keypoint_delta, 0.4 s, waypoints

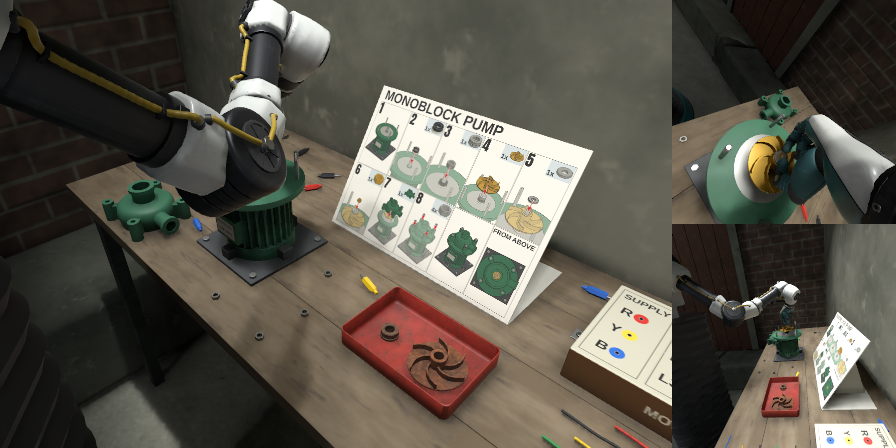R -156 390 798, 0 100 0, -94 0 35, 2, tips 18 34 106, 18 58 107, 7 44 68, -10 40 60, -21 40 54. Base. Camera 592, -1 57 82, 100 1 0

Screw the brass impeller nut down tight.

R502500499488501493511501507t501506498i501493498m500500496r500501498l500501498 B500500500
